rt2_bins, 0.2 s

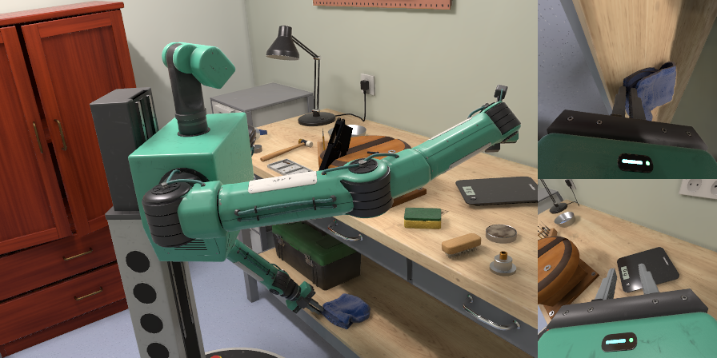R 762 208 1033, 4 86 -50, 100 -5 0, 40. L 236 515 269, 64 23 -73, 69 25 68, 7. Camera 521 -1220 1536, -22 90 -38, 98 19 -11

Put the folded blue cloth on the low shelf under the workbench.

0 128 128 128 128 128 128 162 127 128 128 128 128 128 245
